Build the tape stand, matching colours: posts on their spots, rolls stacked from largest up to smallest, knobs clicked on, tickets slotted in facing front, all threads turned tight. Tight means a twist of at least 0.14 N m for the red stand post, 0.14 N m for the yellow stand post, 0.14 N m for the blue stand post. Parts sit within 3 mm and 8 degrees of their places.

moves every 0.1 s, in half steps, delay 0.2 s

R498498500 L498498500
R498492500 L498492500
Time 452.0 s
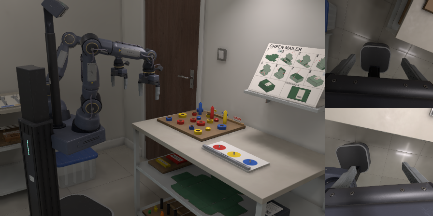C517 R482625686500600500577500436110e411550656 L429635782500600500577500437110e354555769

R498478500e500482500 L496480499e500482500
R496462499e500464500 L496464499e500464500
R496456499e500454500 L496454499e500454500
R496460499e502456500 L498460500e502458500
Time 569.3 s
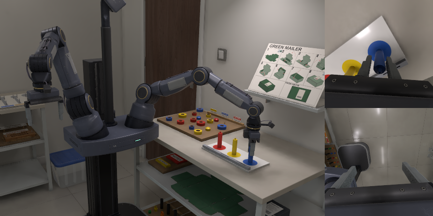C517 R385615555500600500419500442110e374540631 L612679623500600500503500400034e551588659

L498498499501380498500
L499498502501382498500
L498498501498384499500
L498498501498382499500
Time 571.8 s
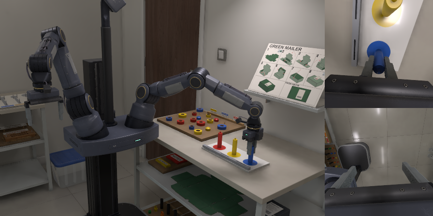C517 R385615555500600500419500442110e374540631 L612679623500600500582500557023e545589649

L497498503499608502500
L497498503499608502500
L497498503500612500500
L497498503500610500500
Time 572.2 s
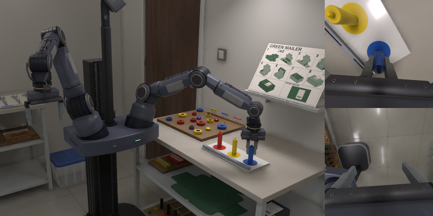C517 R385615555500600500419500442110e374540631 L612679623500600500598500481023e547588653

L497498503501610502500
L497498503502612501500
L497498503502610501500
L499498504501614502500
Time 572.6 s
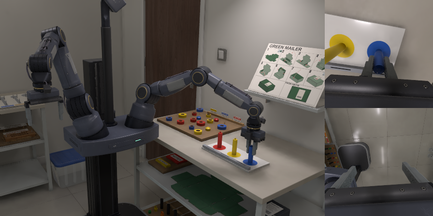C517 R385615555500600500419500442110e374540631 L612679623501600500556499417023e549587656

L499498504501612502500
L499498504502612501500
L499498504502610501500
L499500504502610501500
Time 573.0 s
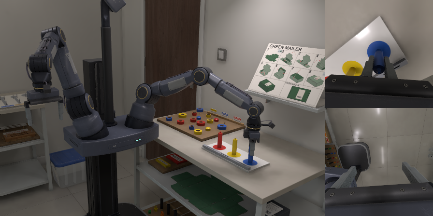C517 R385615555500600500419500442110e374540631 L612679623500600500480500402023e551588660

L499500504502612501500
L499500504502612501500
L499500504502610501500
L499500504502610501500e509512519
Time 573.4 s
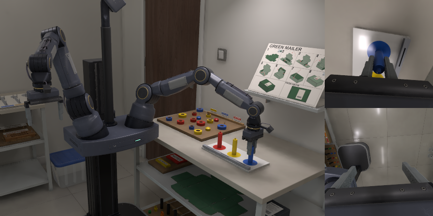C517 R385615555500600500419500442110e374540631 L612679622500600499416500445023e553589663

L499500504502612501500
L499500504502612501500
L499500504502612501500
L499500504500612500500
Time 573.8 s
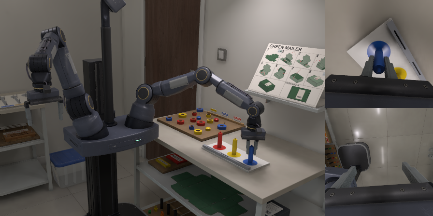C517 R385616555500600500419500442110e374540631 L612679622500600499402500520023e555591667

L499500504500610500500
L499500504502610501500
L499500504500612500500
L499500504500606500500
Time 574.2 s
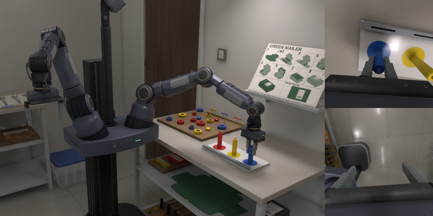C517 R385615555500600500419500442110e374540631 L612679622500600500445500583023e556592670

L499500502500588500500
L499500502500568500500
L499500502500548500500
L499498504500534500500
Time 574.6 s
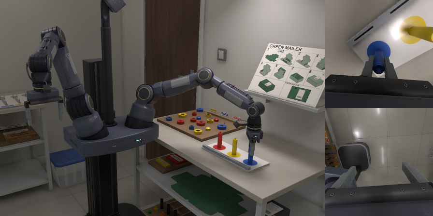C517 R385615555500600500419500442110e374540631 L612679623500600500515500599023e558594672

L499498504500518500500
hold
hold
L499498502
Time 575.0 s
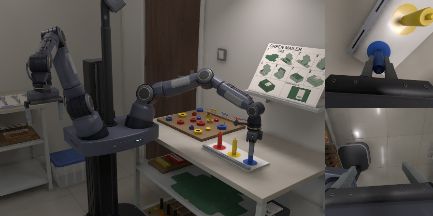C517 R385615555500600500419500442110e374540631 L612679623500600500539500592023e558594673

hold
hold
hold
L499498502500500500511
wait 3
L496496499
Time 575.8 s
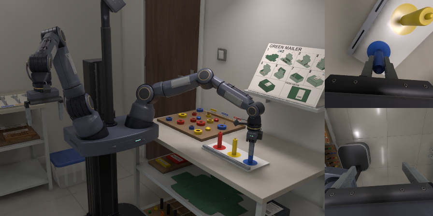C517 R385615555500600500419500442110e374540631 L612679623500600500540500592030e558594673

L496474501
L497444503
L496414505
L495398511
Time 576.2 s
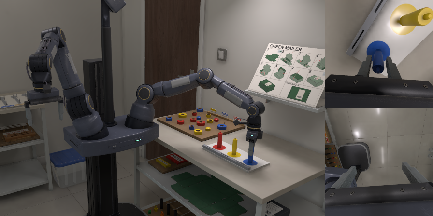C517 R385615555500600500419500442110e374540631 L612678623499600500540500592034e558593673

L486416531500494500500
L479452556499482502538
L471484581499454504500
L464504598498426508500
